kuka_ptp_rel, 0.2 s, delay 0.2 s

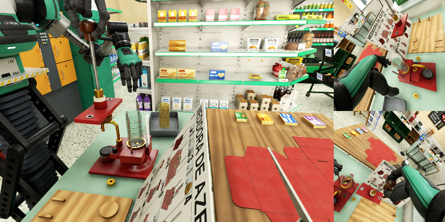R joints 72 49 -50 121 58 -101 56, 454 -155 1246, 0 0 -100, 100 1 0, 18, tips 15 29 124, 23 62 125, 6 63 125, -10 43 56, -22 42 51. L joints 28 35 -32 116 52 -78 -3, 434 78 1057, 0 -1 -100, -64 77 -1, 76, tips 15 -1 124, 24 -92 126, 6 -92 125, -10 -41 66, -21 -39 60. Torso joints 408. Camera 691 -558 1255, -16 90 -41, 99 17 -1

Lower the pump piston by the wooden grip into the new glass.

R: PTP_REL {A1 1.96, A2 -6.94, A3 -2.69, A4 -3.76, A5 -2.62, A6 -1.58, A7 2.35}
R: GRIP(3.4)
L: PTP_REL {A1 -6.66, A2 6.31, A3 6.21, A4 3.48, A5 4.51, A6 2.84, A7 -2.11}
L: GRIP(75.9)
